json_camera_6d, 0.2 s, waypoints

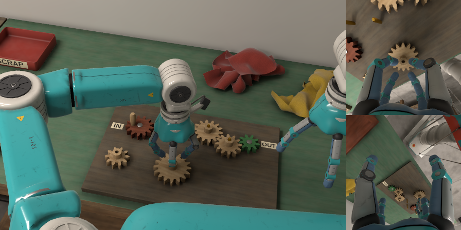R 271 63 799, -4 71 70, -100 -7 2, 126, tips 0 -73 123, 72 0 123, 0 72 123, -72 0 123. L 1 87 990, -3 70 71, 100 7 -2, 34, tips 0 24 123, 23 0 123, 0 -24 123, -23 0 123. Camera 843, 4 -71 -71
{"right": {"position": [0.271, 0.063, 0.799], "rotation": [-0.067, 0.702, -0.709, -0.997, -0.075, 0.020], "gripper": 0.126, "thumb": [0.000, -0.073, 0.123], "index": [0.072, 0.000, 0.123], "middle": [0.000, 0.072, 0.123], "ring": [-0.072, 0.000, 0.123]}, "left": {"position": [0.001, 0.087, 0.990], "rotation": [0.065, -0.708, 0.703, 0.997, 0.066, -0.025], "gripper": 0.034, "thumb": [0.000, 0.024, 0.123], "index": [0.023, 0.000, 0.123], "middle": [0.000, -0.024, 0.123], "ring": [-0.023, 0.000, 0.123]}}

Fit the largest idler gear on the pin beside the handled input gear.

{"right": {"position": [0.270, 0.063, 0.799], "rotation": [-0.067, 0.702, -0.709, -0.997, -0.074, 0.020], "gripper": 0.126, "thumb": [0.000, -0.073, 0.123], "index": [0.072, 0.000, 0.123], "middle": [0.000, 0.072, 0.123], "ring": [-0.072, 0.000, 0.123]}, "left": {"position": [0.001, 0.090, 0.993], "rotation": [0.054, -0.709, 0.703, 0.998, 0.059, -0.018], "gripper": 0.034, "thumb": [0.000, 0.023, 0.123], "index": [0.023, 0.000, 0.123], "middle": [0.000, -0.024, 0.123], "ring": [-0.023, 0.000, 0.123]}}
